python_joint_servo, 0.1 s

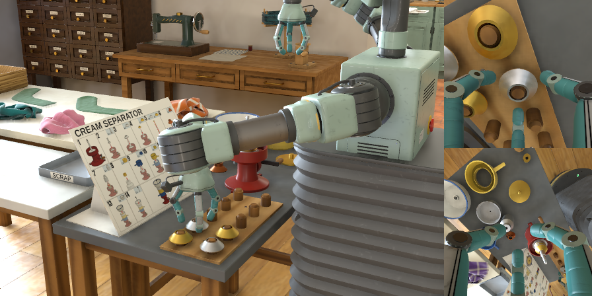R joints 131 60 -103 89 -129 147 34, 438 -410 382, 0 0 -100, -47 88 0, 39, tips 0 -28 146, 24 14 146, -24 14 146. L joints 79 47 -95 115 -132 98 47, 432 217 33, -1 0 -100, 99 13 -1, 68, tips 0 42 147, 36 -21 147, -36 -21 147. Torso joints 275. Base. Camera -263 1374 675, 45 -84 -32, -88 -47 0
right.servo_j([2.290, 1.042, -1.804, 1.561, -2.248, 2.568, 0.596])
right.gripper.move(0.039)
right.move_thumb(0.000, -0.028, 0.146)
right.move_index(0.024, 0.014, 0.146)
right.move_middle(-0.024, 0.014, 0.146)
left.servo_j([1.381, 0.820, -1.657, 2.008, -2.303, 1.706, 0.814])
left.gripper.move(0.068)
left.move_thumb(0.000, 0.042, 0.147)
left.move_index(0.036, -0.021, 0.147)
left.move_middle(-0.036, -0.021, 0.147)
torso.move(0.275)
base.move(0.000, 0.000, 0.000)

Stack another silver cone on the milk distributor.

right.gripper.move(0.040)
right.move_index(0.025, 0.014, 0.146)
left.servo_j([1.354, 0.817, -1.663, 1.995, -2.323, 1.683, 0.820])
left.move_index(0.037, -0.021, 0.147)
left.move_middle(-0.037, -0.021, 0.147)
